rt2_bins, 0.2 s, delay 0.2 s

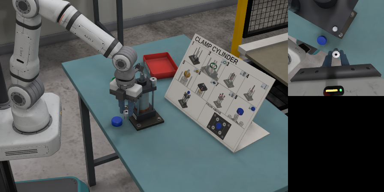R 441 -193 106, 0 0 -100, 79 -61 0, 25. Camera 336 -1386 1027, 12 81 -58, 99 -14 0

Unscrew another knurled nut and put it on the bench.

0 127 128 111 128 128 98 220
